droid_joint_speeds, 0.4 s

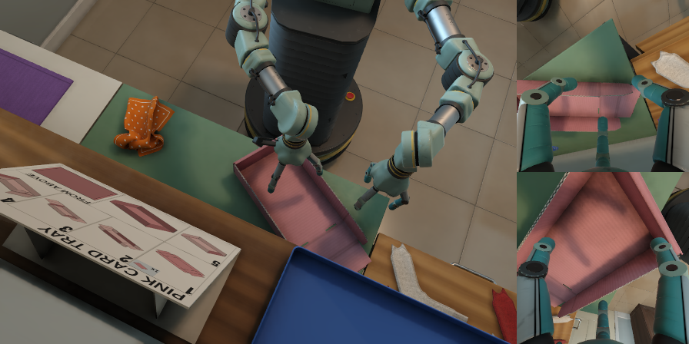R joints 98 -4 -101 44 -109 100 39, 630 35 95, 6 4 -100, -92 38 -4, 142, tips 0 -82 147, 71 41 147, -71 41 146. L joints 94 32 -84 60 -123 107 75, 660 264 129, 14 -11 -98, 15 99 -9, 88, tips 0 56 147, 43 -26 147, -44 -25 147. Torso joints 252. Base. Camera 1122 55 1191, -38 -8 -92, -28 96 3

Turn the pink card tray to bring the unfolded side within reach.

[-0.02, -0.06, 0.02, -0.09, -0.03, 0.00, 0.40, 0.00, 0.000, 0.000, 0.000, 0.000, 0.000, 0.000, 0.000, 0.000, 0.000, -0.02, -0.06, 0.05, -0.19, 0.00, 0.11, 0.49, 0.38, 0.000, 0.000, 0.000, 0.000, 0.000, 0.000, 0.000, 0.000, 0.000, 0.000, 0.000, 0.000, 0.000]
